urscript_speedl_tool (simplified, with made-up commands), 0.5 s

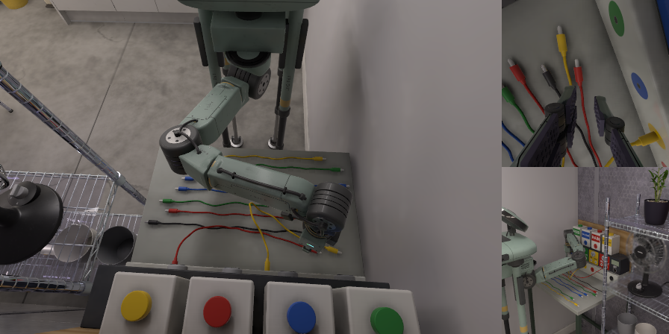R 140 706 134, 2 100 -7, -47 -5 -88, 21. Base. Camera 802, -2 89 45, 100 2 0

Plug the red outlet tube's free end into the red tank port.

speedl(in_tool([0.048, -0.015, 0.052, 0.09, -0.01, -0.22]), a=5)
rq_move(210)
set_base([0.000, 0.000, 0.000])
